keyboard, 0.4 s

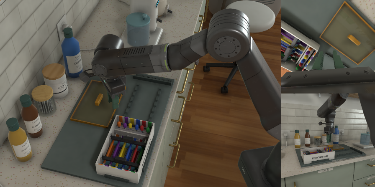R -92 906 877, 0 100 0, -44 0 90, 26. Base. Camera 1007, 0 70 71, 100 0 0

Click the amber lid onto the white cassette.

> a28 f12 w36 q28
